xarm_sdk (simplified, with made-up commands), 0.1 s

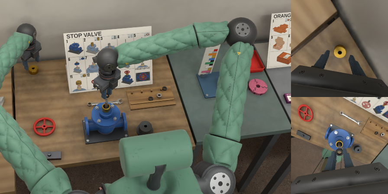R 579 21 1053, 0 0 -100, 53 -85 0, 22. L 1005 292 841, 1 0 -100, 59 -80 0, 62. Base. Camera -459 309 2437, 56 -25 -79, -29 -95 10
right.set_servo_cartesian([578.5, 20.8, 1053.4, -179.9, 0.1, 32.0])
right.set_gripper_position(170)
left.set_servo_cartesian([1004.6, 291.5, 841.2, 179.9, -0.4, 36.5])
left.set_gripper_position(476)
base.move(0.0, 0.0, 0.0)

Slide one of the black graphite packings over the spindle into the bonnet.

right.set_servo_cartesian([578.3, 21.5, 1034.8, -179.8, 0.1, 32.0])
right.set_gripper_position(95)
base.move(0.1, 0.0, 0.0)
